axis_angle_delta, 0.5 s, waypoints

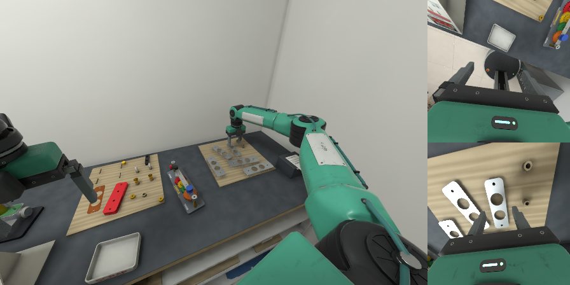R 700 -559 63, 1 1 -100, -18 -98 -1, 60. L 411 122 317, 0 0 -100, 0 -100 0, 110. Base. Head -32 33. Camera 131 -49 561, 71 -44 -55, -53 -85 0

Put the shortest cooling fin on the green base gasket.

right position: -0.4 0.2 -3.9; rotation: -0.66 0.35 -0.67 0.6
left position: 0.0 0.0 0.0; rotation: -0.97 0.23 -0.05 0.1
base: 0.0 0.0 0.0
